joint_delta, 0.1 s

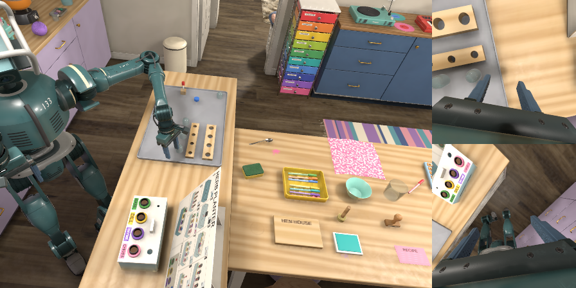R joints 140 39 -109 103 -50 97 -121, 383 -165 378, 0 0 -100, 0 -100 0, 110. L joints 82 88 -93 121 -103 74 48, 371 397 87, 16 3 -99, 22 -97 1, 57. Torso joints 415. Base. Camera 1055 -180 1084, -42 55 -72, 74 66 7

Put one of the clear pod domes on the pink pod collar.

L478567495495489462487500 B500500500
